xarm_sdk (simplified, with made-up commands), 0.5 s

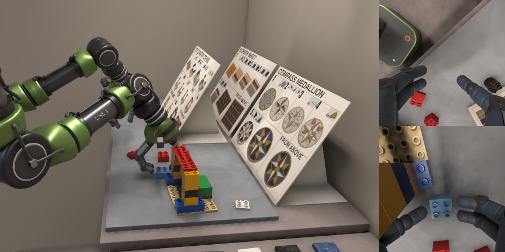R 486 39 28, 0 -1 -100, -97 23 0, 40, tips 0 -29 129, 12 28 130, -12 28 130. L 429 300 90, 0 0 -100, 84 55 0, 47, tips 0 32 145, 12 -32 146, -12 -32 146. Base. Camera 240 -845 495, 32 88 -34, 94 -33 3
right.set_servo_cartesian([485.9, 38.5, 27.9, -179.9, -0.3, -103.0])
right.set_gripper_position(267)
right.move_thumb(0.0, -28.8, 129.1)
right.move_index(11.5, 28.0, 130.1)
right.move_middle(-11.5, 28.0, 130.5)
left.set_servo_cartesian([428.9, 300.0, 90.0, -179.7, 0.1, 123.4])
left.set_gripper_position(317)
left.move_thumb(0.0, 32.4, 145.1)
left.move_index(11.5, -31.6, 146.2)
left.move_middle(-11.5, -31.7, 146.4)
base.move(0.0, 0.0, 0.0)

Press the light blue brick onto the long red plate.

right.set_servo_cartesian([486.1, 38.7, 15.3, -179.9, -0.3, -102.5])
right.set_gripper_position(177)
right.move_thumb(0.0, -23.8, 130.1)
right.move_index(11.5, 23.0, 131.3)
right.move_middle(-11.5, 21.8, 130.5)
left.set_servo_cartesian([428.9, 300.2, 89.9, -179.7, 0.1, 123.4])
left.set_gripper_position(318)
left.move_thumb(0.0, 32.5, 145.0)
left.move_index(11.5, -31.7, 146.1)
left.move_middle(-11.5, -31.8, 146.3)
